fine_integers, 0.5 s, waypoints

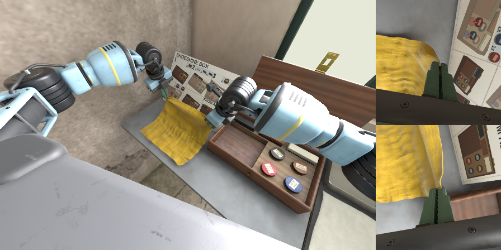R 537 67 137, 22 32 -92, 92 -38 9, 2. L 629 311 140, 21 -8 -97, 85 -47 23, 2. Base. Head 20 50. Camera 159 26 562, 60 22 -77, 34 -94 0
53716,6700,13669,-24398,-16605,-5532,199,62930,31090,14035,25444,15051,2172,190,0,0,0,3490,8730

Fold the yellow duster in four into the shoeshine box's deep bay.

50740,8447,12778,-24444,-16638,-5608,0,59797,33022,13443,25379,15049,2210,0,-6,-1,1,3496,8730
